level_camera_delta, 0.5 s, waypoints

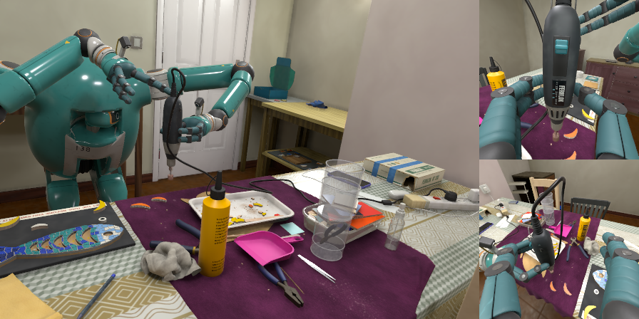R -211 137 852, 81 41 -41, -45 0 -89, 126, tips 0 -75 146, 12 74 147, -12 74 146. L -150 239 871, -43 0 -90, -90 1 43, 39, tips 0 28 145, 12 -29 146, -12 -28 146. Base. Camera 450, 3 32 95, 99 -11 0

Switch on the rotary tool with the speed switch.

R520510488500500500500t500500500i500500500m500500501 L500499500500500500485t500469486i500528490m500527490 B500500500
